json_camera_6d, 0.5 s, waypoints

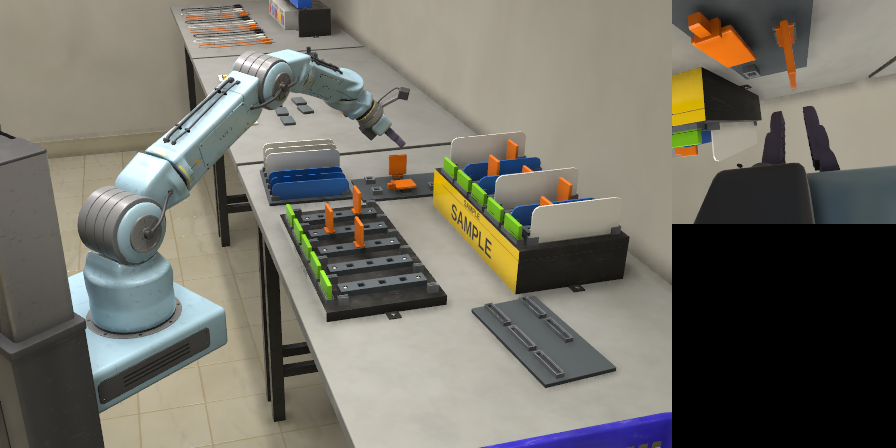R 151 -197 1950, 70 57 42, -20 -41 89, 20. Base. Camera 765, -1 -91 -42
{"arm": {"position": [0.151, -0.197, 1.950], "rotation": [-0.684, 0.709, 0.170, -0.203, -0.409, 0.890], "gripper": 0.020}, "base": [0.000, 0.000, 0.000]}

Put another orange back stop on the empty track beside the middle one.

{"arm": {"position": [0.149, -0.172, 1.974], "rotation": [-0.687, 0.702, 0.186, -0.179, -0.413, 0.893], "gripper": 0.020}, "base": [0.000, 0.000, 0.000]}
